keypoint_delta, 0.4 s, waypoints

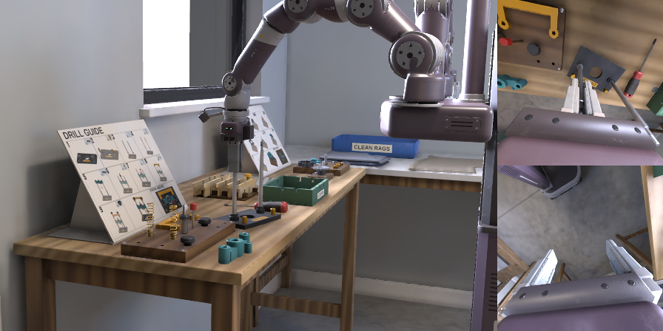R 612 102 2019, 0 100 0, -81 0 59, 94. L -31 252 1645, 0 100 0, 36 0 93, 11. Base. Camera 407, 0 15 99, 100 -2 0

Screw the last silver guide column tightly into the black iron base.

R500500501500501499500501499 L500500501506500514496500486 B500500500
